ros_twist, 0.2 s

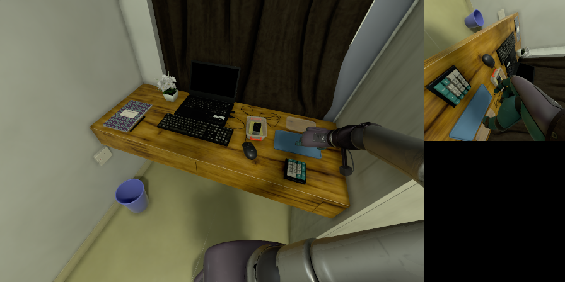R 491 -234 162, 50 -34 -79, 37 91 -16, 40, tips 15 9 124, 15 85 125, 7 43 74, -10 40 66, -22 39 60. Base. Camera 20 154 694, 68 1 -73, 1 -100 0

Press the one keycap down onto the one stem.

twist: {linear: {x: 0.026, y: -0.026, z: 0.027}, angular: {x: -0.14, y: -0.45, z: 0.09}}
gripper: {position: 0.040}
thumb: {thumb_x: 0.000, thumb_y: 0.000, thumb_z: 0.000}
index: {index_x: 0.000, index_y: 0.000, index_z: 0.000}
middle: {middle_x: 0.000, middle_y: 0.000, middle_z: 0.000}
ring: {ring_x: 0.000, ring_y: 0.000, ring_z: 0.000}
little: {little_x: 0.000, little_y: 0.000, little_z: 0.000}
cmd_vel: {linear: {x: 0.000, y: 0.000}, angular: {z: 0.00}}
